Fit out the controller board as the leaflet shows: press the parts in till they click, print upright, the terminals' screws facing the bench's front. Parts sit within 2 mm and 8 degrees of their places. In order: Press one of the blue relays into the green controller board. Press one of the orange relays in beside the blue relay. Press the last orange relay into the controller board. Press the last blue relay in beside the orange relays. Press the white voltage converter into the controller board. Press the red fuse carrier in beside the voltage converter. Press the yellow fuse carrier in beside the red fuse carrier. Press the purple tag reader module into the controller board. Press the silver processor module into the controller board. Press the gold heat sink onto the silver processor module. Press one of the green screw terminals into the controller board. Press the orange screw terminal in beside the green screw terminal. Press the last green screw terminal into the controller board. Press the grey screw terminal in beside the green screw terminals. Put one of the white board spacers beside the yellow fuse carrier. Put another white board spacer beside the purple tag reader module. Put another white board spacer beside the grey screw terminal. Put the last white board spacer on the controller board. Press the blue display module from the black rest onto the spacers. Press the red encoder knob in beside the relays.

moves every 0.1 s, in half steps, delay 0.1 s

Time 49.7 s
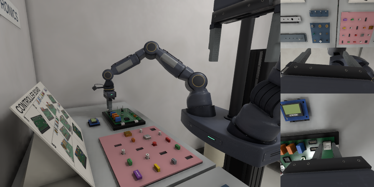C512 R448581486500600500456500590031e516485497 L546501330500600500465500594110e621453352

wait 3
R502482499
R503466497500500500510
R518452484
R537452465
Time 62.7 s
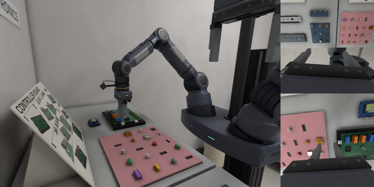C512 R478568422500600500456500590041e524470473 L547501330500600500465500594110e621453352

R558502396
R557502399
R557502399
R558504396
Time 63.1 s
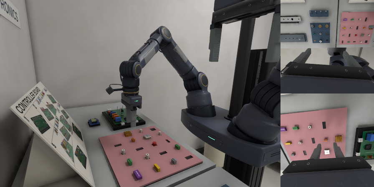C512 R489568400500600500456500590041e525471460 L547501330500600500465500594110e621453352

R558508396
R559512398
R554514402
R556518401e510538423
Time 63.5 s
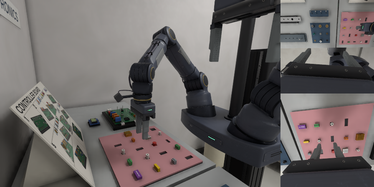C512 R501570379500600500456500590041e527474445 L547501330500600500465500594110e621453352

R553524407
R541530427
R531534448
R515528476
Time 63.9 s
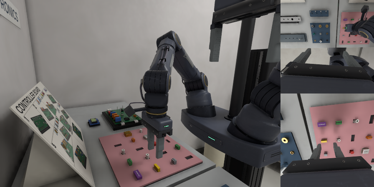C512 R510575362500600500456500590041e530482430 L547501330500600500465500594110e621453352

R506520494
R499510503
hold
hold
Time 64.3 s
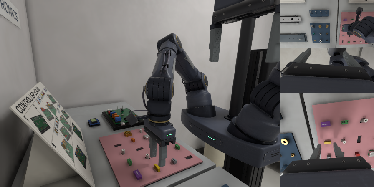C512 R511580358500600500456500590041e530485426 L547501330500600500465500594110e621453352

hold
hold
hold
R501498504
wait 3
R501512504
R501526504
R501532504
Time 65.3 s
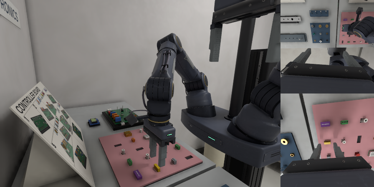C512 R511580359500600499456500590041e530485426 L547501330500600500465500594110e621453352

R501528502
R501518502
R501510502
R501502504
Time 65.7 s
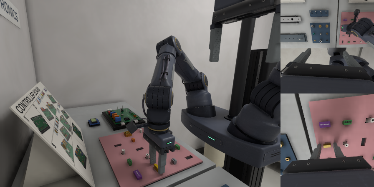C512 R511587359500600500456500590041e529488424 L547501330500600500465500594110e621453352

hold
hold
R501498502500500500460
hold
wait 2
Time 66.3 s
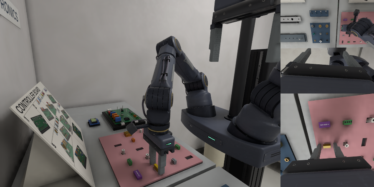C512 R511587359500600500456500590041e529488424 L547501330500600500465500594110e621453352

hold
hold
hold
hold
R501484502
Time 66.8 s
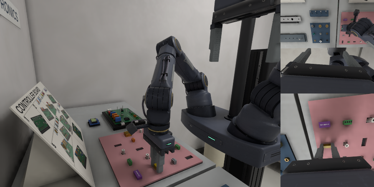C512 R511587359500600500456500590024e529488424 L547501330500600500465500594110e621453352

R501466504
R496454514
R489452529
R475452552
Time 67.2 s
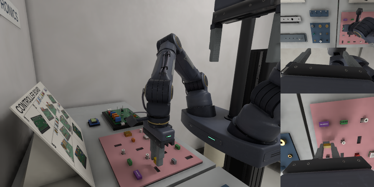C512 R511582360500600499456500590024e530485426 L547501330500600500465500594110e621453352

R467454572
R458460590
R456468597
R454474602
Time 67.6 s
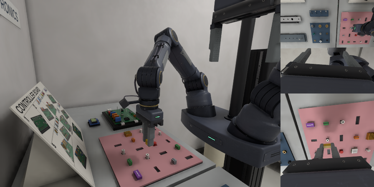C512 R503572376500600499456501590024e528477439 L547501330500600500465500594110e621453352

R454480602e485476576
R454484604e487482576
R454488604e492484572
R455490601e497488566
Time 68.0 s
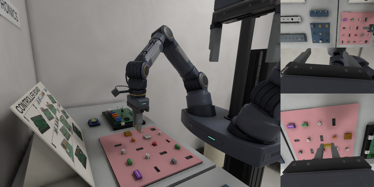C512 R495568394500600499456501590024e526471455 L547501330500600500465500594110e621453352

R452492602
R452496602
R452498604
R454498602
